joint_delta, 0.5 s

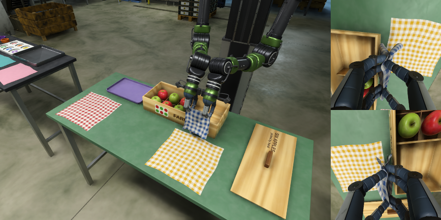R joints -23 11 91 -16 -66 -155, 569 -46 164, -1 0 -100, -100 1 1, 0, tips 0 -7 142, 12 8 145, -12 8 145. L joints -22 12 91 -15 -66 -157, 572 48 165, -1 0 -100, 100 -1 -1, 0, tips 0 6 141, 12 -7 144, -12 -8 144. Torso joints 818. Base. Camera 1264 244 772, -65 -41 -64, -53 85 0

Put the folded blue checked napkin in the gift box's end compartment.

R464404572475510544501t500517491i500486494m500485494 L464403574475510544501t500486492i500513494m500513494 B500500500
